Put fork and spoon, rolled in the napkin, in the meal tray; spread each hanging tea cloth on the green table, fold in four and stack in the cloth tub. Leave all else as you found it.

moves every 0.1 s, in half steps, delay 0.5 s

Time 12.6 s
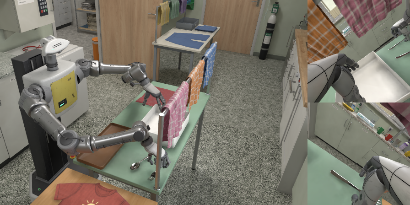C531 R517748505500600500590500457030t514517624i517579624m506547580r489543571e409707498 L508712592500600500408500539104t509510633i525388635m507387635r489387631e481693686

Rt501504500i500498500
Rt501505500
R496500501t500502499i500497499
Rt500501500i500499500
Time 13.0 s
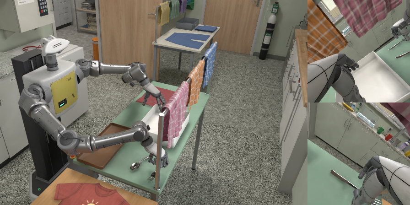C531 R517748505500600500590500457018t516526622i518571624m506547580r489543571e409707498 L508712592500600500408500539104t509510633i525388635m507387635r489387631e481693686

R497504499t500502500i500498500
R497506499t500501500i500501500
R497510499t500501500
R497512499
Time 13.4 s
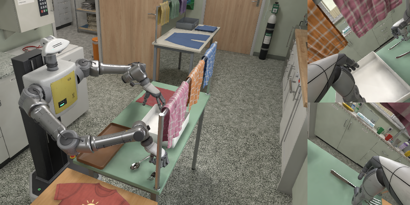C531 R517748505500600500590500457011t516531622i518569624m506547580r489543571e409707498 L508712592500600500408500539104t509510633i525388635m507387635r489387631e481693686

R497514499
R497512499
R497510499
R497508499
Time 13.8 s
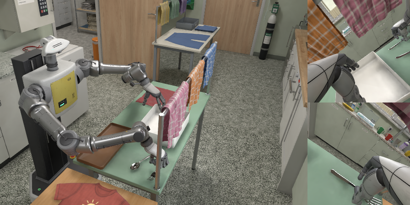C531 R517749505500600500590500457009t517532622i518569624m507547580r489543571e408708498 L508712592500600500408500539104t509510633i525388635m507387635r489387631e481693686

R498506501
hold
hold
hold
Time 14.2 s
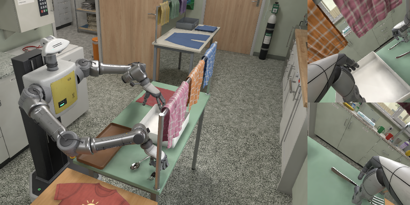C531 R517752505500600500590500457010t517532622i518569623m506547580r489543571e408709498 L508712592500600500408500539104t509510633i525388635m507387635r489387631e481693686

R498500501
R498504501
hold
hold
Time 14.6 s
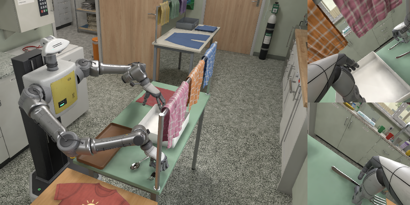C531 R517753504500600500590500457010t517532622i518569623m506547580r489543571e408709498 L508712592500600500408500539104t509510633i525388635m507387635r489387631e481693686

R496498501
hold
hold
R498500501
hold
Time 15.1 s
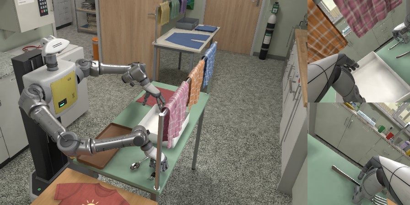C531 R517754504500600500590500457010t517532622i518569623m506547580r489543571e408710498 L508712592500600500408500539104t509510633i525388635m507387635r489387631e481693686

R498500501
hold
hold
R498500501
R498502501
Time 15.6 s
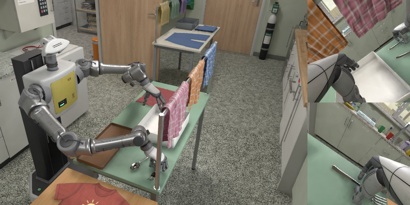C531 R517755504500600500590500457010t517532622i518569623m506547580r489543571e408710498 L508712592500600500408500539104t509510633i525388635m507387635r489387631e481693686

hold
hold
hold
R498500501
hold
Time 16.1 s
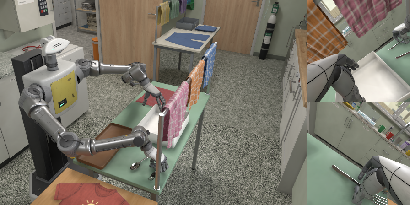C531 R517755504500600500590500457010t517532622i518569623m506547580r489543571e408710498 L508712592500600500408500539104t509510633i525388635m507387635r489387631e481693686

hold
Rt500501500i499499500
Rt501504501i500496501
hold
R496500501t501505500i501496501
Rt501506500i501495500
Rt501506500i500495500
Rt501505500i500495500
Ri500498501
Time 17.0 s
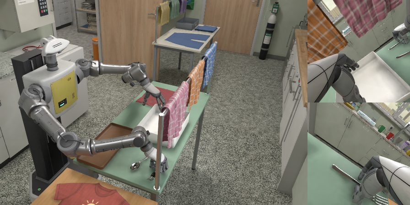C531 R517755504500600500590500457005t517535623i518567624m507547580r489543571e408710498 L508712592500600500408500539104t509510633i525388635m507387635r489387631e481693686

Rt500503499i500498499m500500499r500500499
R498502501t501505498i501496498m500500496r500500497
hold
Rt501506498i501495498m500500497r500500497
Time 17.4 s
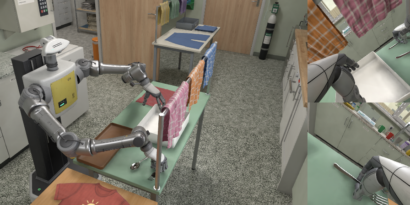C531 R517755504500600500590500457000t518541623i519562624m507547580r489543571e408710498 L508712592500600500408500539104t509510633i525388635m507387635r489387631e481693686

Rt500506498m500500497r500500497
Rt500506498m500500497r500500497
Rt500505498m500500497r500500497
Rt500505498m500500497r500501497
R496494501
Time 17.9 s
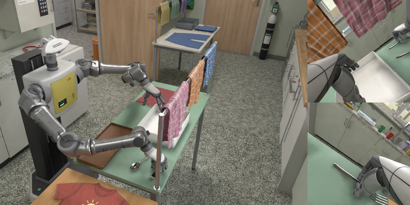C531 R517755504500600500590500457000t518542622i519562623m507547576r489543568e408710498 L508712592500600500408500539104t509510633i525388635m507387635r489387631e481693685

R496488501t500505498m500500497r500501498
R498482501
R498480501t500505498m500501498r500501499
R498480501
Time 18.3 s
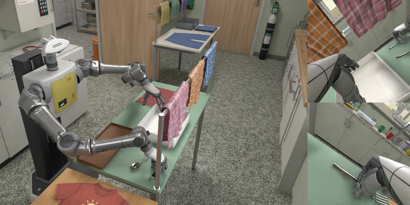C531 R517755504500600500590500457000t518542622i519562623m507547573r489544564e408710498 L508712592500600500408500539104t509510633i525388635m507387635r489387631e481693685

R498480501
R498480501
R498480501e506498506
R498480501
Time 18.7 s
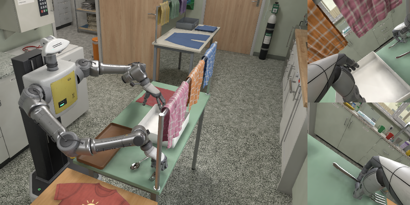C531 R517753504500600500590500457000t518542622i519562623m507547570r489545563e408709498 L508712592500600500408500539104t509510633i525388635m507387635r489387631e481693686

R496480501
R496482501
R498484501
hold
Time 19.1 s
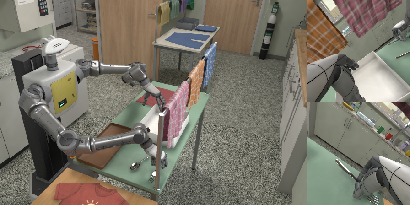C531 R517749504500600500590500457000t518542622i519562623m507548569r489545562e408708498 L508712592500600500408500539104t509510633i525388635m507387635r489387631e481693686

R498494501
hold
hold
R496490501t500508498i501492497
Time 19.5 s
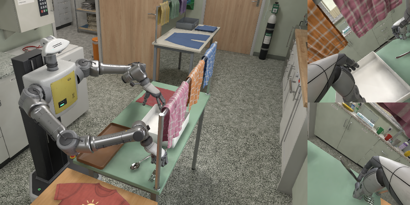C531 R517746504500600500590500457000t518542622i519562623m507548569r489545562e409706497 L508712592500600500408500539104t509510633i525388635m507387635r489387631e481693685

R495482504t500510497i501490496r500501499
R491470505t500510496m500500499
R485460507t500510496i502490495r500501498
R480452509t500510496
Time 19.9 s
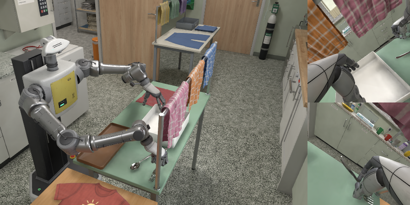C531 R517746504500600500590500457000t518542622i519562623m507548569r489545562e409706497 L508712592500600500408500539104t509510633i525388635m507387635r489387631e481693685

R476446510t500510496
R469446508t500510496
R464450505t500510496m500501499e487488485
R459454503t500510496e484492484
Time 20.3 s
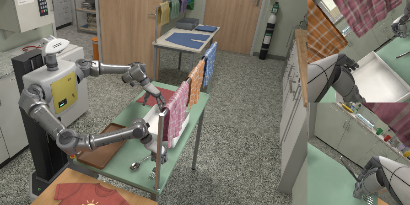C531 R516741505500600500590500457000t518543622i519561624m507548569r489546561e408704496 L508712592500600500408500539104t509510633i525388635m507387635r489387631e481693685

R456458502t500510496
R453460498t500510496
R448464496t500510496
R446470495t500510496
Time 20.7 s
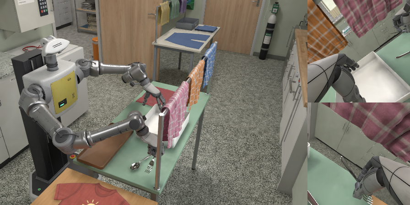C531 R510730507500600499590499456000t518543622i519561624m507548568r489547560e405700492 L508712592500600500408500539104t509510633i525388635m507387635r489387631e481693686

R444476491501498502500t500510496
R445482486t500510496
R444484483500498500500t500510496
R444484478500498500500t500510496e458508476
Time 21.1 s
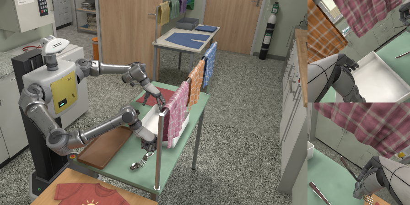C531 R501723506500600499590499457000t518543622i519561624m507549567r489547560e399698487 L508712592500600500408500539104t509510633i525388635m507387635r489387631e481693686

R446484476501498502500t500510496e459508478
R447488473501498502500t500510496e459500478
R449490472501498502500t500509497
R448490471t500509497
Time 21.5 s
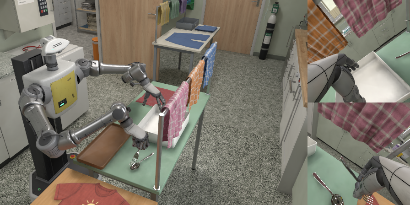C531 R490719504500600499591499457000t518543622i519561624m507549567r489547560e391696481 L508712592500600500408500539104t509510633i525388635m507387635r489387631e481693686

R450490468500498500500t500510496
R450494468t500510496i502490495
R452494467501498502500t500510496
R457496470t500510496
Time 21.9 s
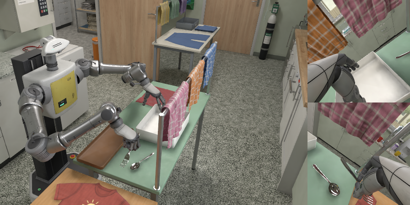C531 R479717498500600499591500459000t518543622i519561624m507549567r489547560e381697475 L508712592500600500408500539104t509510633i525388635m507387635r489387631e481693685

R464496474t500510496
R472496480500498500500t500510496
R481498487t500510496
R490498495t500510496
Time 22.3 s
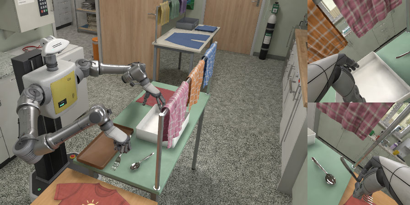C531 R469715491500600500592499460000t518543623i520561624m507549567r489547560e370696471 L508711592500600500408500539104t509510633i525388635m507387635r489387631e481693685

Rt500510496
Rt500510496
R499498503t500510496
Rt500510496
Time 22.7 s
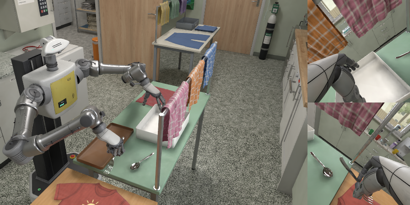C531 R463715486500600500592500461000t518543622i520561624m507549567r489547560e363695469 L508711592500600500408500539104t509510633i525388635m507387635r489387631e481693685

Rt500510497
Rt500510497
R499498504t500510496
Rt500510496
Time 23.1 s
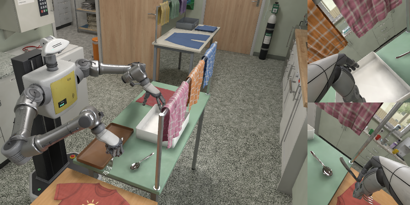C531 R463715486500600500592500461000t518543622i520561624m507549567r489547560e362695469 L508712592500600500408500539104t509510633i525388635m507387635r489387631e481693685

Rt500510496
Rt500510496
Rt500510496
Rt500510496 Lm500501500
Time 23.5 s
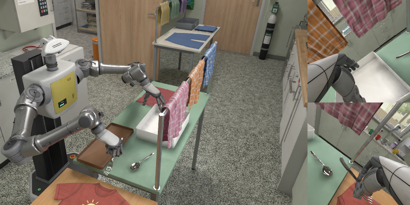C531 R463715486500600500592500461000t518543623i520561624m507549567r489547560e362695469 L508712592500600500408500539104t509510633i525388635m507387635r489387631e481693685

Rt500510496 Li497500500m499516499r500509501
Rt500510496 Li494500500m498543486r499540495
Rt500510496 Li493500500m499559461r500566467
Rt500510496 Li494500500m501547449r500557446
Rt500510496 Lm502523460r502529450
Rt500510496 Lm501506481r501506473
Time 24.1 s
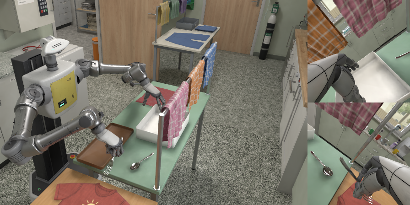C531 R463715486500600500592500461000t518543623i520561624m507549567r489547560e362695469 L508712592500600500408500539104t509510633i524387635m506391635r489388632e481693685

Rt500510496 Lm501501494
Rt500510496 Lm500500498r500500495
Rt500510496
Rt500510496 L497498499t501495501i500508502
